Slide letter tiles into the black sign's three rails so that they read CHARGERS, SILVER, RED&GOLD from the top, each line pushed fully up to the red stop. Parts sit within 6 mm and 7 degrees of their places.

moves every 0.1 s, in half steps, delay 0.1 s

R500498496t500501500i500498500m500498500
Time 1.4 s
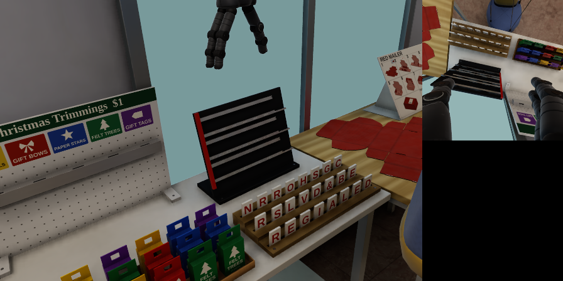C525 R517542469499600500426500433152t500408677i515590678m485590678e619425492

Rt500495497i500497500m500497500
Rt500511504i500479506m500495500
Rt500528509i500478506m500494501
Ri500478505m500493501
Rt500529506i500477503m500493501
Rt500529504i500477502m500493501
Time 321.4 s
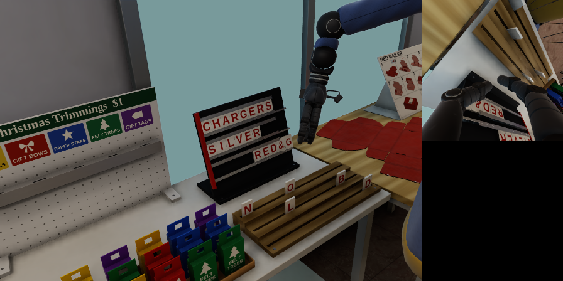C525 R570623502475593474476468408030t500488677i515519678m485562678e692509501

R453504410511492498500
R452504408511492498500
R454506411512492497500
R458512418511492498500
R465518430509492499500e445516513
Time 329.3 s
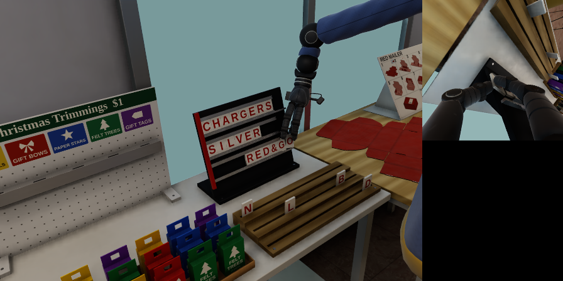C525 R564631527470588463468454417024t500491674i515513675m485562678e677514506

Ri500507502
Rt500499500i500501503
Rt500502498i500497502
hold
Ri500498501
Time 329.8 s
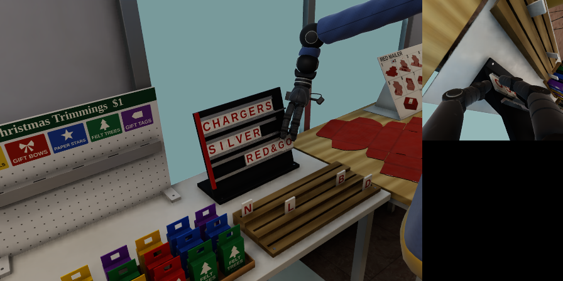C525 R564631527470588463468454417032t500487678i515521677m485562678e677514506

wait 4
R501496497
hold
hold
hold
R512496509
R525492516
R543476494504500500500
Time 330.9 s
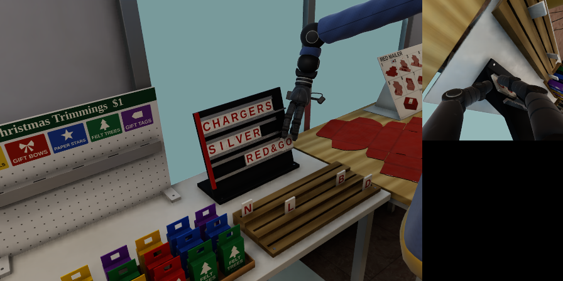C525 R566631528470588463469454417030t500488677i515519678m485562678e678514505

R556462461506496499500
R545460426509494499500
R523466404511494498500e554482481
R494480393510492497500
R469494393508492498500
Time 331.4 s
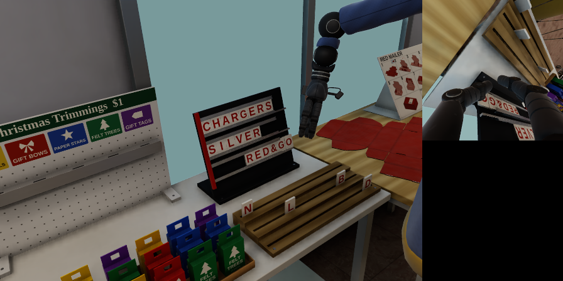C525 R575623512472591470471462412030t500488677i515519678m485562678e694509500

R456504396508492498500
R455504397509492499500
R454502395509492499500e466510513
R456502396509492499500e456508516
R455502397511492498500
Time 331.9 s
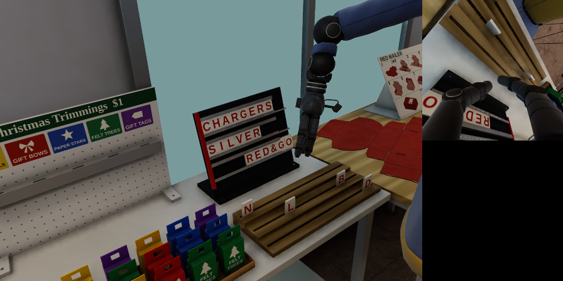C525 R563624484476594476477471407030t500488677i515519678m485562678e688511502

R453502398511494498500
R453504398509494499500
R456508399509492499500e419524516
R460518406509492499500e417522516
R467528422508494498500
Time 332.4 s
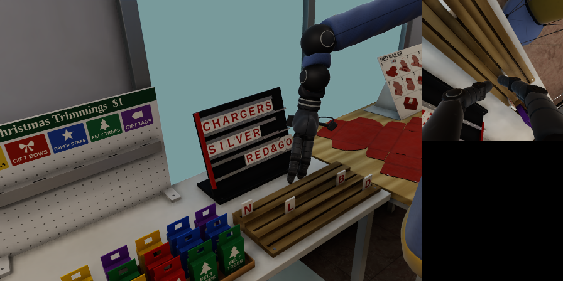C525 R551627457479596485484481403030t500488677i515519678m485562678e668516507

R481534451
R492532474503498501500
R499520491
hold
hold
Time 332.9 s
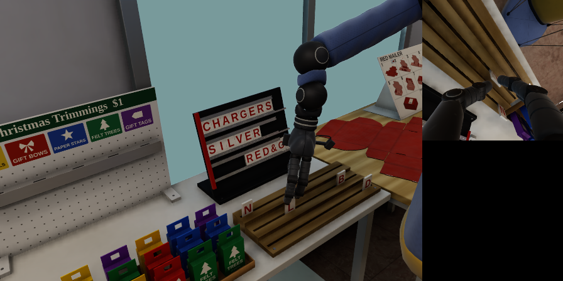C525 R547635448480597487486484402030t500488677i515519678m485562678e656523509

hold
R499510498
R499524498
R501528497
R501524497501502502500
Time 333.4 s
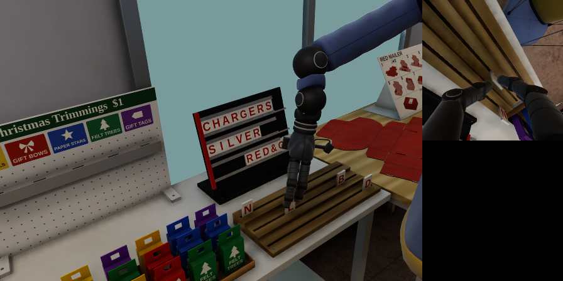C525 R547638448480597487486484402030t500488677i515519678m485562678e655525508

R501516497
R503510494
hold
R500500496
hold
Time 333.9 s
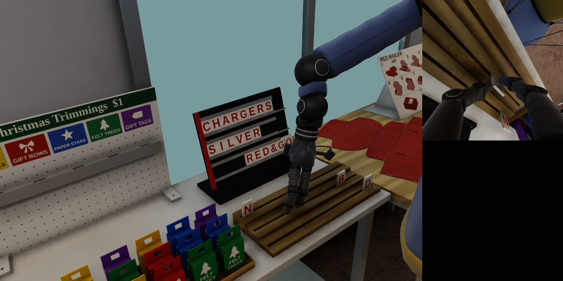C525 R547642448479597488485484402030t500488677i515519678m485562678e656528508

hold
Rt500504498i500489499
Ri500487497
hold
Rt500503499i500491497
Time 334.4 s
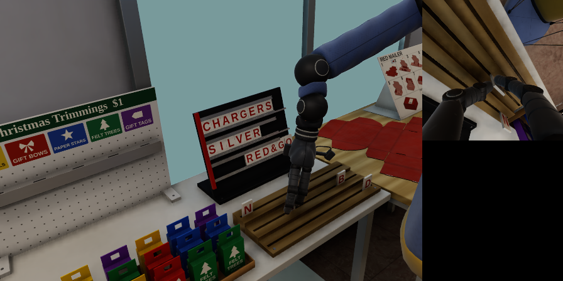C525 R547642448479597488485484402024t500490676i515511677m485562678e656528508

Rt500505498i500488495
Rt500507496i500484492
Rt500508496i500483492
Rt500509496i500482491
Ri500482491
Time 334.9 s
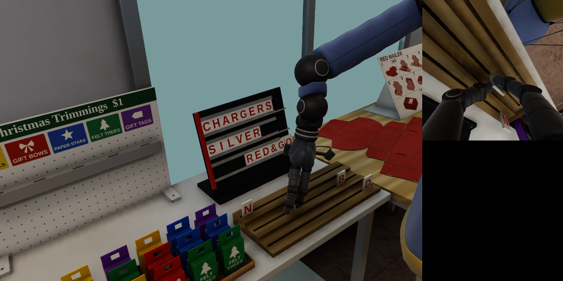C525 R547642448479597488485484402022t500491675i515508676m485562678e656528508

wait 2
R501476497
R501452497
R502428503e514456508
R508416514497500499500e526446506
R523432544492500498500e561452497
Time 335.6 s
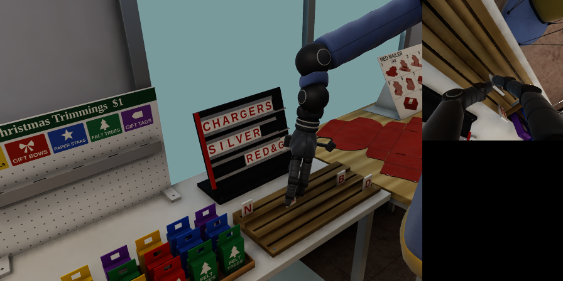C525 R547633448478597488485484402022t500490675i515508676m485562678e657523509

R537462573490502499500e590466488
R545484590488502500500e596474482
R546494591488502500500e583482480
R544498592490502499500e572482481
R543500591490502499500
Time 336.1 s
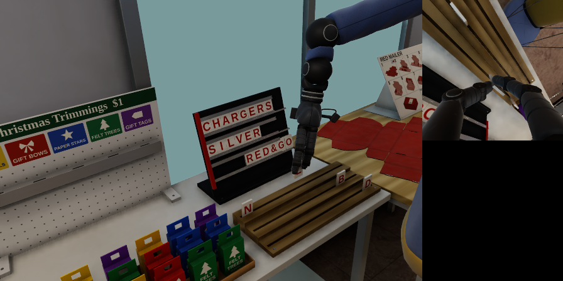C525 R557623468479595479484475404022t500490675i515508676m485562678e677513506

R544498592491502501500
R547500593491502501500
R546500591492502498500
R546498591492502498500e518490494
R547498593491502501500e512488497
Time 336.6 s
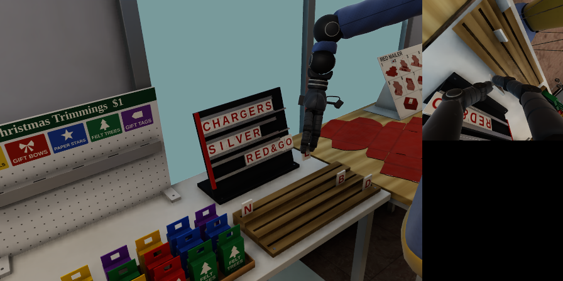C525 R570624494478593470482466408022t500490675i515508676m485562678e690510501

R544500592491502501500
R533504594492502498500
R519510593492502498500
R494518586493502500500
R477522573495502499500
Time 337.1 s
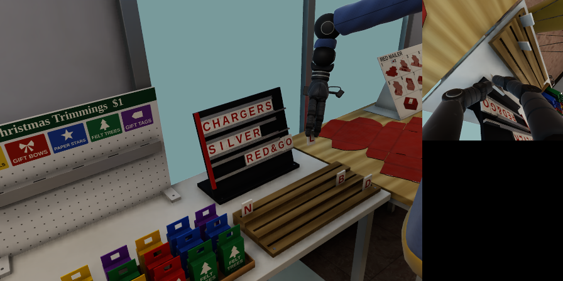C525 R580625520477589461481457412022t500490675i515508676m485562678e688509502

R471518549496500498500
R475512528499500498500
R486506512
hold
R500496496
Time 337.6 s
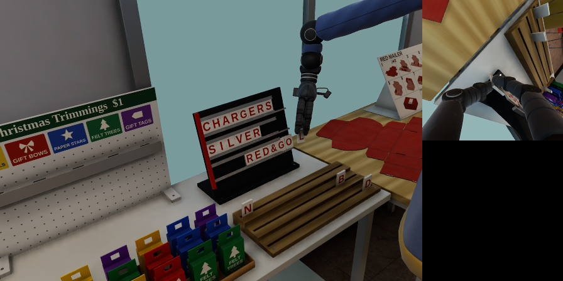C525 R575630534478588457480453414022t500490675i515508676m485562678e675512506

hold
hold
hold
R489500493500502500500e486500504
R478500485498504501500
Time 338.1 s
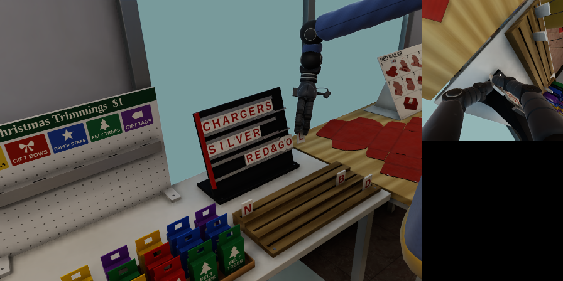C525 R575630534478588458480454414022t500490675i515508676m485562678e675512506

R470498480
R470498476500502500500
R471496478502506499500
R475496480504512500500
R480496481507516500500
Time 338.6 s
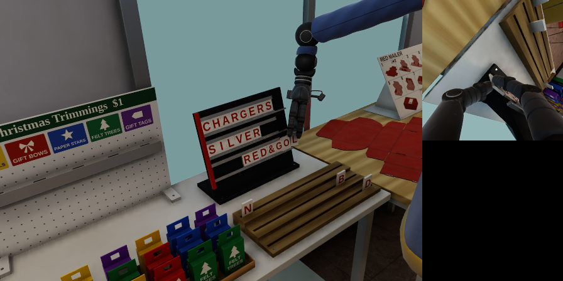C525 R567631529476588458477453415022t500490675i515508676m485562678e672513507

R487496485507516500500
R491496489503512501500
R494500494
hold
hold
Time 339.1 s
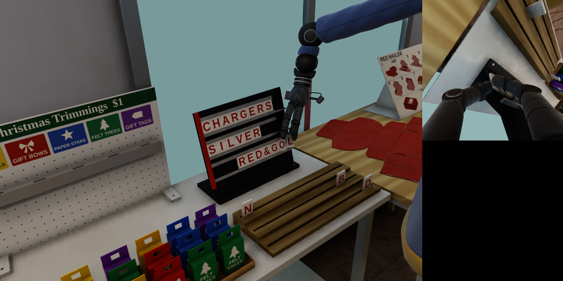C525 R564631527472589464467456416022t500490675i515508676m485562678e677514506

Rt500503499i500497499
Rt500505498i500496498
Rt500501501i500508501
Rt500499502i500511500
Rt500496503i500510500
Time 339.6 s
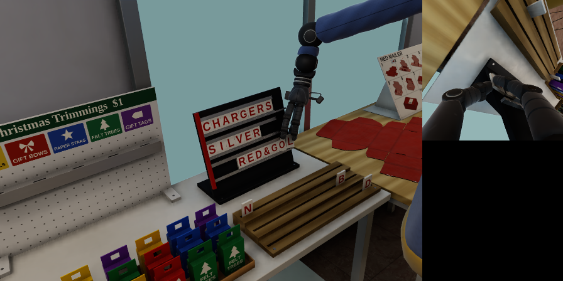C525 R564631527472589464467456416023t500491675i515510676m485562678e677514506

Rt500492504i500512501
R500496496502500499500t500497501i500505501
Rt500500499i500499501
Rt500502498i500496501
hold
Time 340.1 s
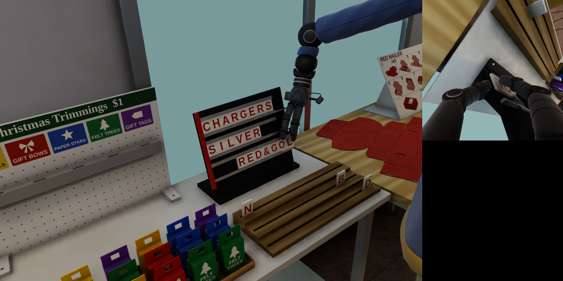C525 R563631526472589465467457416034t500486678i515522677m485562678e677514506

Rt500501499
hold
hold
R511496507
R524492514
R541478495503498501500
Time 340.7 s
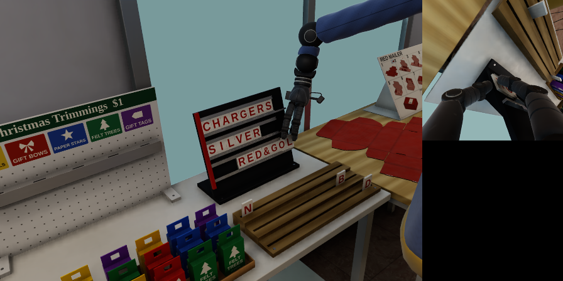C525 R565631528473589465467457416030t500488676i515519678m485562678e677514505

R555466468506496499500
R561462442509494499500e576474475
R562466423511492498500
R561478414511490498500
R560492412511490498500
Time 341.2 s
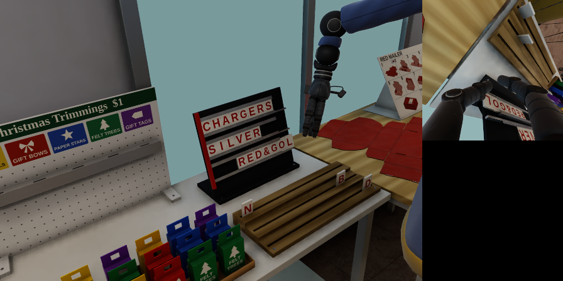C525 R581623515475592471472464411030t500488676i515519678m485562678e695508500

R563502413509492499500
R563504413509492499500
R565506412511490498500
R565506412511490498500
R563508413509492499500
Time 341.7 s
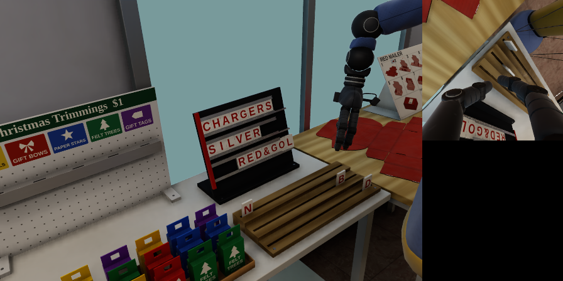C525 R598625492478595480479475405030t500488676i515519678m485562678e715506489

R561516417509492499500
R551532432509492499500
R537544449509494499500
R520544470504496500500
R506536490
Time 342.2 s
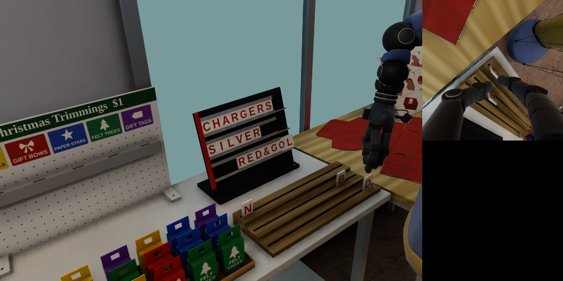C525 R612634474480597487485484402030t500488676i515519678m485562678e727505479

R501520497e492496507
R500506496e500496500
Re505498497
hold
hold
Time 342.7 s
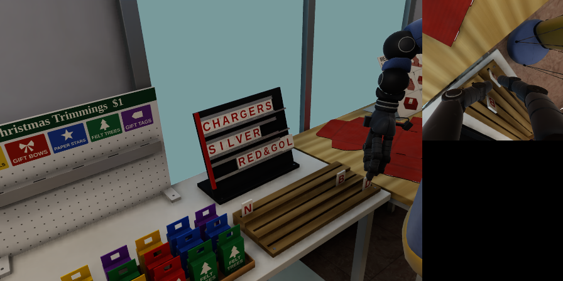C525 R613638474480597487486483402030t500488676i515519678m485562678e727506480

hold
hold
hold
R499510498502500499500
R499522498
R500526500503500501500
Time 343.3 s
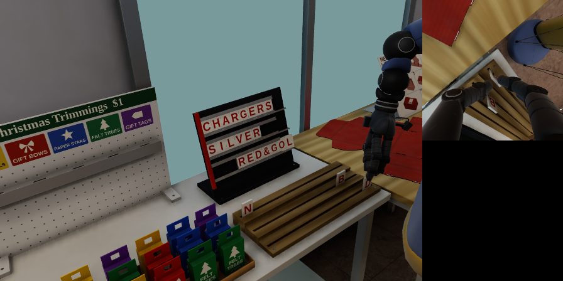C525 R612639474480597487486484402030t500488676i515519678m485562678e726506481

R502524499
R502518496
R503508494502500499500
R503502494
hold
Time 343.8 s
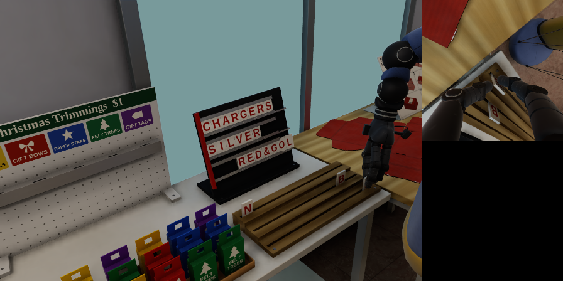C525 R613645474480597488486485402030t500488676i515519678m485562678e724508482

hold
hold
R499498498t500504498i500487497
hold
hold
Rt500503499i500492498
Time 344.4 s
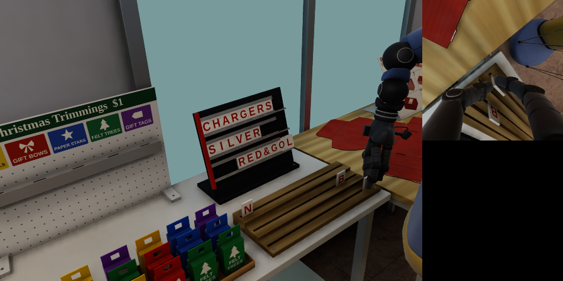C525 R613645474480597488486485402024t500490675i515511677m485562678e724508482

Rt500505498i500488496
Rt500507497i500485495
Rt500509497i500484494
Rt500510496i500483492
Rt500511496i500483491
hold
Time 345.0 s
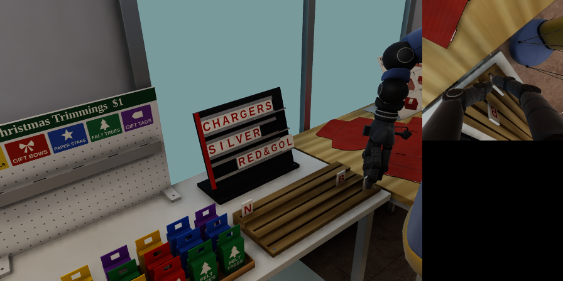C525 R613645474480597488486485402022t500490676i515508677m485562678e724508482

hold
R501476497
R499450498
R497424499498500501500
R494410506494500501500
R480422533490502499500
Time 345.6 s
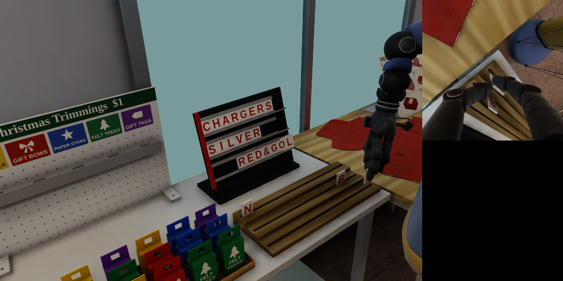C525 R613636474479597488486485402022t500491676i515508677m485562678e728506479

R461444564487502498500
R447474584486502499500e450504541
R444492592486502499500e436504549
R444498592486502499500
R445498589487504501500
